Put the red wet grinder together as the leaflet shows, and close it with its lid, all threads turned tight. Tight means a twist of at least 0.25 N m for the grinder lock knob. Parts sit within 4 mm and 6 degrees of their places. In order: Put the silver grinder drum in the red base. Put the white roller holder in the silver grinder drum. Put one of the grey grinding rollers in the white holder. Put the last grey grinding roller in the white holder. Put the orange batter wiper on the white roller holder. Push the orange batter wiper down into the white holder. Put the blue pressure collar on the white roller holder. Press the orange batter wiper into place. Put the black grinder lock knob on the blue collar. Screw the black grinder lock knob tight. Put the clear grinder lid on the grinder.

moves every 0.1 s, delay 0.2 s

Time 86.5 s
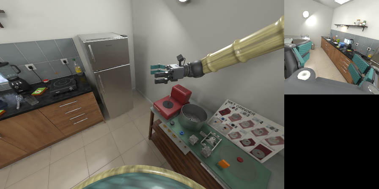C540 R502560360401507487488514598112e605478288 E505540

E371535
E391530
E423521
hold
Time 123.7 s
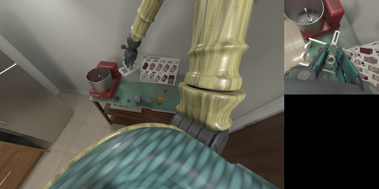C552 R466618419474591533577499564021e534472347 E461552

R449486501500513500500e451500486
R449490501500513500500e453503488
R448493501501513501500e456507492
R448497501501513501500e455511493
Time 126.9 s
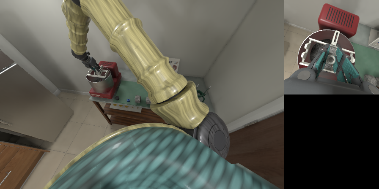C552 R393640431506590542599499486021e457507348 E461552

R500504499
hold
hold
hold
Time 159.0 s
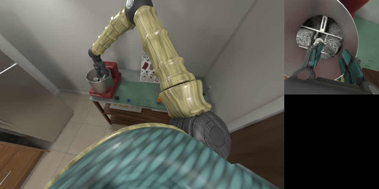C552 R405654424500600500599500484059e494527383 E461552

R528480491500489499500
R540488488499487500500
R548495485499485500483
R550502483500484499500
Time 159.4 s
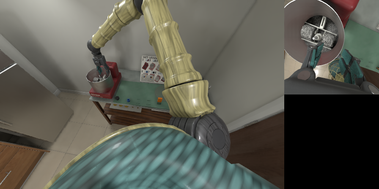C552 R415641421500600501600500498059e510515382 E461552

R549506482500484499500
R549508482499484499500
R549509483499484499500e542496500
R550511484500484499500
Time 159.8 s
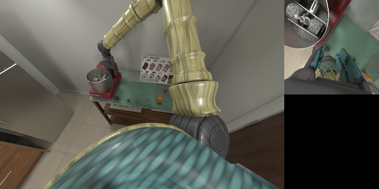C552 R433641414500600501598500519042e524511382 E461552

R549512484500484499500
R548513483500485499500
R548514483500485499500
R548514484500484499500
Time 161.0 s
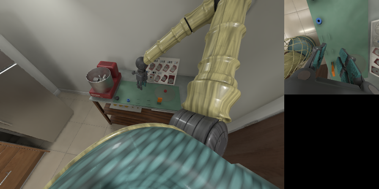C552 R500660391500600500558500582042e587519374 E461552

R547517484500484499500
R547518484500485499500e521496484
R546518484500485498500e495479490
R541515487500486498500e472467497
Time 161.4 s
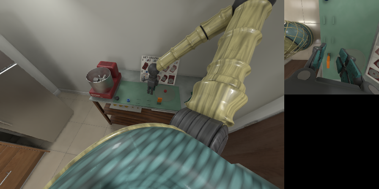C552 R521668384499600500536500593042e601521367 E461552

R532512490500489499500e464469502
R522508492500492499500e471480504
R515505494500495499500e482490503
R510504496500497499500e492496502
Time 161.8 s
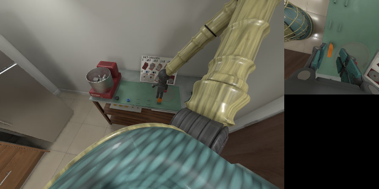C552 R536674379499600500520500598042e592510366 E461552

R506503498e498499501
R502501499500499500500
hold
hold
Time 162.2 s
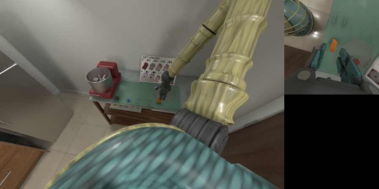C552 R541676377500600500514500599042e587508367 E461552

hold
hold
hold
hold
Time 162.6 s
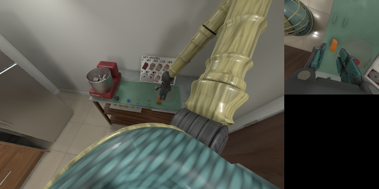C552 R542676377500600500513500599042e588508367 E461552

R499500500
hold
hold
hold
R498509500
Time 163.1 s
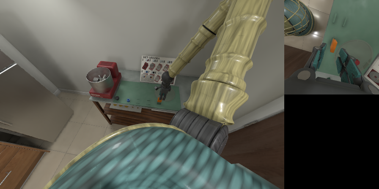C552 R541676377500600500513500599042e588508367 E461552

R496518501500501500500
R495523503
R496524503
R496519501
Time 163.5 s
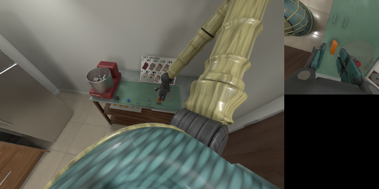C552 R540682378500600500514500599042e590516371 E461552

R496512500
R497507499
R498504499501500500460
R499502500500500500460
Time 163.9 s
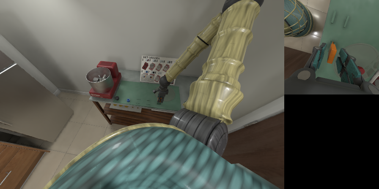C552 R539689379500600500514500599042e592523374 E461552

R500501499500500500460
hold
hold
hold
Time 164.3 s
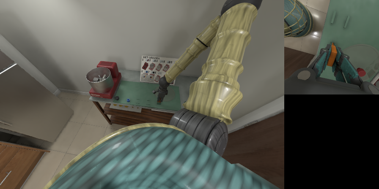C552 R539690378500600500514500599013e593525374 E461552

hold
hold
R499487500e497487495
R498475500500501500500
R494468501500503500500
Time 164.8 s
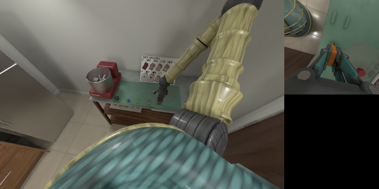C552 R539690378500600500514500599013e592523373 E461552

R489467503500505500500
R478466508500508501500
R467467512500511502500e491480491
R460469516501514502500e492487495
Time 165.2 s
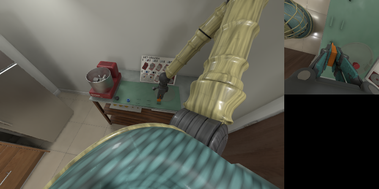C552 R536678379500600500519500598013e588512370 E461552

R456472517501515502500e488491499
R454474517500514502500
R453475517501514502500
R452476517501515502500
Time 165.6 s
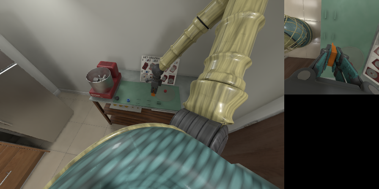C552 R520665386498600501538499593013e582505367 E461552

R452477518501515503500
R452479518501514503500
R453479519502514502500
R452480518502514502500
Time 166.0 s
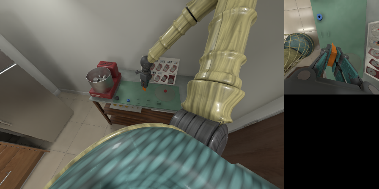C552 R499654394496600503557500582013e572502369 E461552

R451480518501514502500e463492502
R452480518501514502500e461492501
R452481518502514502500e462493501
R451482518502515502500e461495501
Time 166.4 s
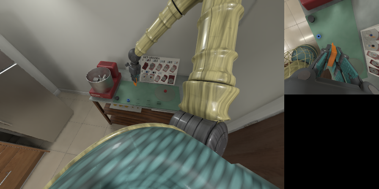C552 R478645402495600506574500567013e556498371 E461552

R451483518502515502500e459496500
R451483519502514501500e458497498
R451483519502514501500e458499498
R451484518502514501500e458500497
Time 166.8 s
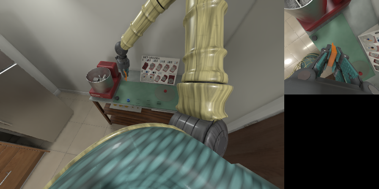C552 R457638411495599509587500549013e538496372 E461552

R451485519502514501500e456502496
R451487519502514501500
R450487519503514501500
R450488519503514501500
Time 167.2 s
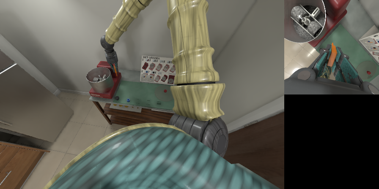C552 R435631420497599512596499529013e519496371 E461552

R449490518502515501500
R450494519502515501500
R452498519503514501500e451520495
R459506516503512500500e456521495
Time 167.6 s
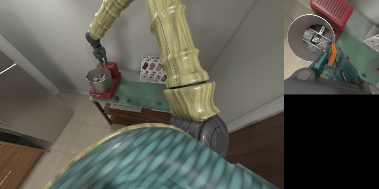C552 R410625429500599515600499504013e494503369 E461552

R468513511502510500500e464523498
R481525507502507501500e474523501
R492534505e482521503
R498537503501501500500
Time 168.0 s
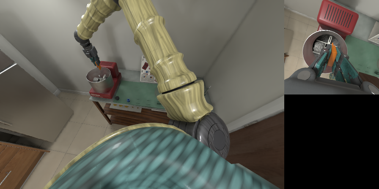C552 R394629436503598518599499486013e478514369 E461552

R499534500500501500500
R499526499
R500516500
R501509500
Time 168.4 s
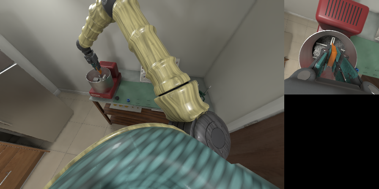C552 R392643436504598518599499484013e474521370 E461552

R501505500
R500502500
hold
hold
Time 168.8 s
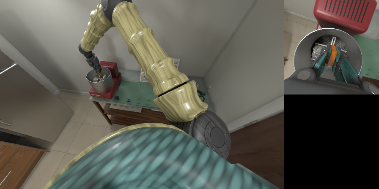C552 R392649437503598518599500484013e473524371 E461552

hold
hold
R503501507
R506502515
R506503514500499499500
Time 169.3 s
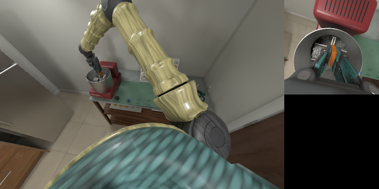C552 R392649437503598518599500484013e473524371 E461552

R503504509
R501505504
R500505500501500500500
R500505499
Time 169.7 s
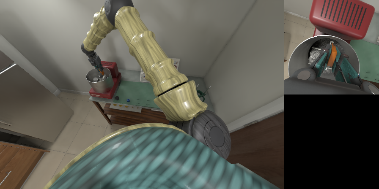C552 R394651442504598518599499485013e474528374 E461552

R500505500
hold
hold
hold
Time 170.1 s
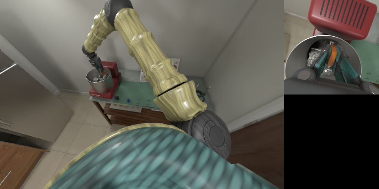C552 R394653443504598519599499485013e473529374 E461552

hold
hold
R499502499
R499503499
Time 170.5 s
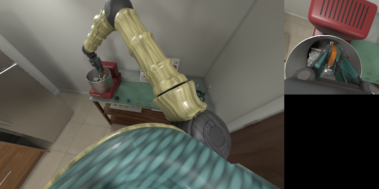C552 R394653443504598519599499485013e473529374 E461552

R499505499
R499506499
R500505499
hold
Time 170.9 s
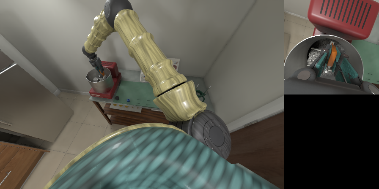C552 R394655442504598519599499485013e473530374 E461552

hold
R501496500
R501493500
R500494499
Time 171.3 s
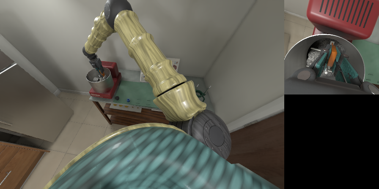C552 R394656442504598519599499485013e472531374 E461552

hold
R500503500
R500506500
R500505500
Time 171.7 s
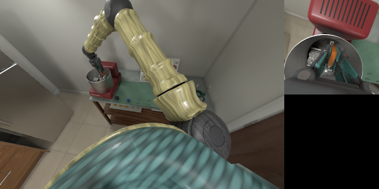C552 R394654442504598519599499485013e473530374 E461552

hold
hold
R500500499499500500500
R500501499497500500500
R501503503493500501500
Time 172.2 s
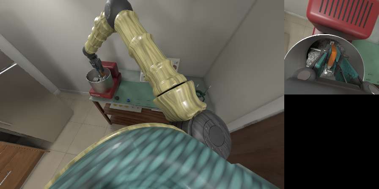C552 R394656442504598519599499485013e473530375 E461552

R501506507489500502500
R502510509488500502500
R502515509491500502500
R502522505496500501500e507526512
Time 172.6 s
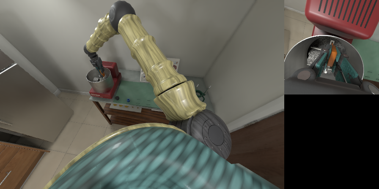C552 R394656444503600509599498485013e476536379 E461552

R501529502e502523508
R501534500
R501539500500500499515
R501539500
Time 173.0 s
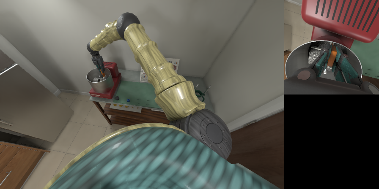C552 R393657447500600500599500485013e479545385 E461552

R502537500
hold
R502532499
hold
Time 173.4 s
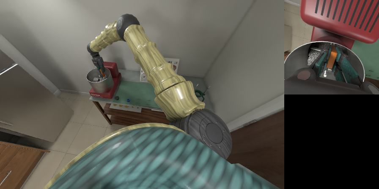C552 R393659447500600501599500485014e479546385 E461552

hold
hold
hold
hold
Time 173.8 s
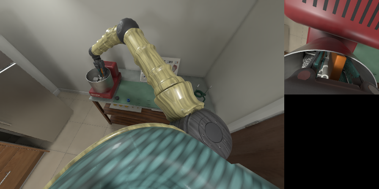C552 R395667445501600500599499485028e479549383 E461552

hold
hold
hold
hold
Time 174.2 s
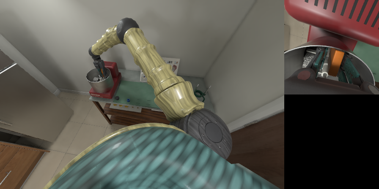C552 R395667445501600500599499485028e479549384 E461552

R500499499
R500500499
R501499499
hold
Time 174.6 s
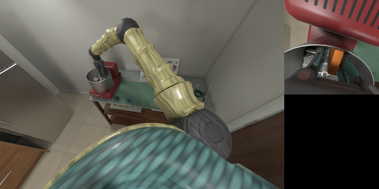C552 R395666446501600500599499485028e479549384 E461552

hold
hold
R499490501
R499480502
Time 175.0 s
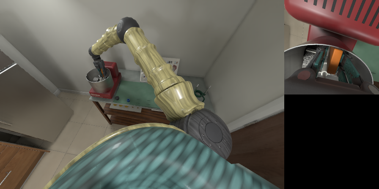C552 R395666445501600500599499485028e479549384 E461552

R499478502
R500483500
R499489500
R499493501
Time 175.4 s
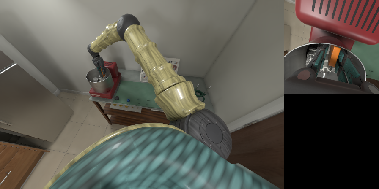C552 R394659446501600500599499485028e480545384 E461552

hold
R500498500
hold
hold
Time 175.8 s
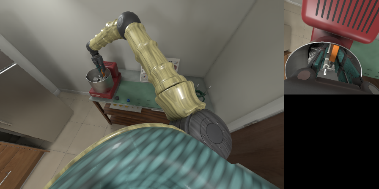C552 R394656446501600500599499485028e481544383 E461552

hold
hold
R500501500
R500501501
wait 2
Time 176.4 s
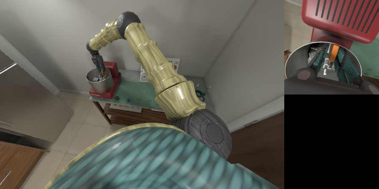C552 R394656446501600500599499485028e481544384 E461552

R499500499500500500472
R498500500
R498500500
hold
